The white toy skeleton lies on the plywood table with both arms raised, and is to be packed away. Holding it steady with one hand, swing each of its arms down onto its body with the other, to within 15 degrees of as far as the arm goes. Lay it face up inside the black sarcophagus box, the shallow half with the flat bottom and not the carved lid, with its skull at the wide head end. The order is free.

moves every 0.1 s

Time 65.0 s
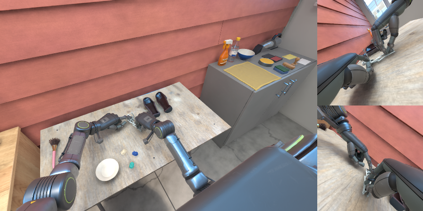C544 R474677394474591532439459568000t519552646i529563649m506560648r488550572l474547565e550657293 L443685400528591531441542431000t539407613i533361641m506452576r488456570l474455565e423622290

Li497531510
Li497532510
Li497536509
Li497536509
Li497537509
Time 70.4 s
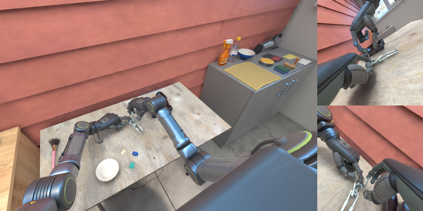C544 R467664406483597516430477567032t518532648i529586650m507579649r489548578l475546571e544648319 L444685400529590532442543431000t539407613i538370644m506452576r488456570l474455565e423622289

Ri498484497
Ri498484497 Li492531507
Ri498485496
Ri498486496 Li492531507
Li492532507
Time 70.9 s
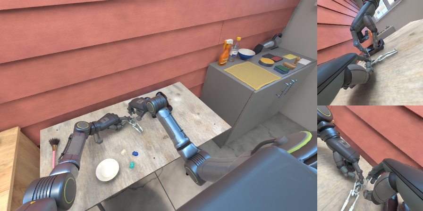C544 R468665405483597516430477567029t518532648i528579649m507579649r489548578l475546571e545648319 L444685399530590532441543432000t539407613i536368644m506452576r488456570l474455565e423622289

Li492533507
R503502499499501499500 Li492533507
R505503495499504499500 Li492533506
R506504492499507498500 Li492534506
R508505489499508498500 Li492534506
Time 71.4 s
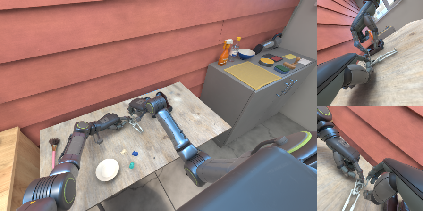C544 R468665404484597516432478570028t518532648i528579649m507579649r489548578l475546571e544649317 L444685399530590532441544432000t539407613i535369644m506452576r488456570l474455565e423622289

R508506489498507498500 Li492533506
R509507490498504498500 Li492533506
R509508491497502497500
R509510492497500497500
R508512492497500497500
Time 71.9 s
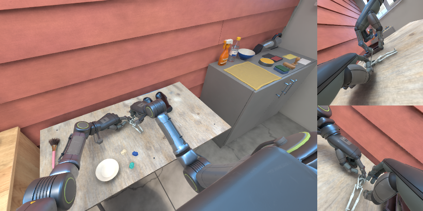C544 R471667400488598514436481574028t518532648i528579649m507579649r489548578l475546571e543651313 L444685399530590532441544432000t539407613i534369644m506452576r488456570l474455565e423622289

R507512493497500497500
R507512494497500497500
R506512495497500497500i499488497 Li492532506
R505513496
R504513496497500498500
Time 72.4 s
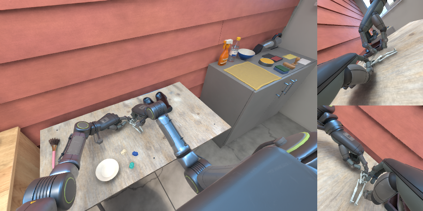C544 R473671398490599512435485575027t518532648i528576649m507579649r489548578l475546571e544651311 L444685399529590532441543432000t539407613i533369644m506452576r488456570l474455565e423622290

R503514497 Li493532506
R503514497498500498500i499494498
R503513498i499496499 Li494532506
Ri499498499
Ri500499500
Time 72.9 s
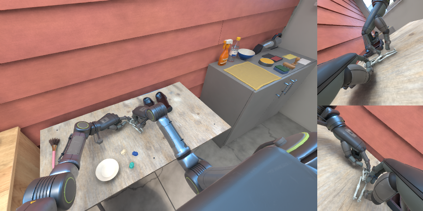C544 R474674398491599510435486575025t518533648i527572647m507579649r489548578l475546571e544652310 L444685400529590532441543432000t539407613i533369644m506452576r488456570l474455565e423622290

Ri500501501
Ri500502501
Ri500503501
R501507500i500504501 Li495532506
Ri500505502
Ri501506502
Ri501506502 L497513498
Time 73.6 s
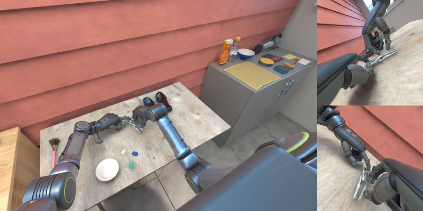C544 R474674398491599510435486575027t518533648i528577649m507579649r489548578l475546571e544652310 L444685400529590532441543432000t539407613i534369644m506452576r488456570l474455565e423621290

L498509498i494531506
Ri500504501 L499505498
L500502498
L500498498i497527505
R501506499i501503501 L499492498
